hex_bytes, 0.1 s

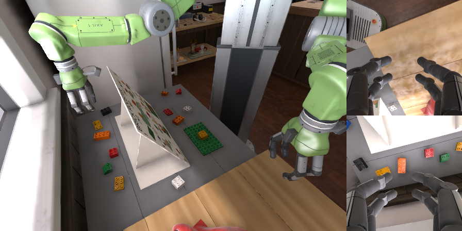R -336 372 495, 1 100 0, 25 0 -97, 35, tips 18 -29 146, 18 22 145, -18 22 145, -18 -22 145. L 286 418 259, 0 100 0, 11 0 -99, 46, tips 18 31 146, 18 -31 147, -18 -31 147, -18 30 147. Base. Camera 559, -3 66 75, 100 5 0

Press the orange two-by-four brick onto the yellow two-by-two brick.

7F07E68F67F97FE814A42800800800800800800800800800800800800800800800800800800A33800800800800800800800800800800800800800800800
